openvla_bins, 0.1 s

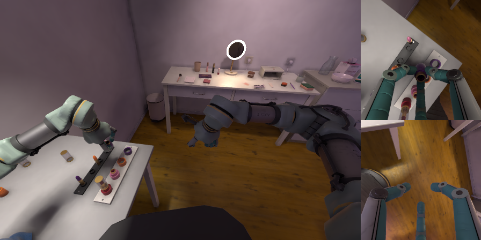R 82 87 580, -12 47 88, 83 -43 35, 49, tips 0 -33 146, 28 16 146, -28 17 146. L -319 103 604, -6 54 84, 54 -69 48, 19, tips 0 17 145, 15 -9 145, -15 -9 145. Base. Camera 586, 0 -77 -64

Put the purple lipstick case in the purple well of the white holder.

128 128 128 128 128 128 89 128 128 128 128 128 128 128 128 128 136 129 136 116 129 126 35 128 128 128 128 128 128 128 128 128 128 128 128
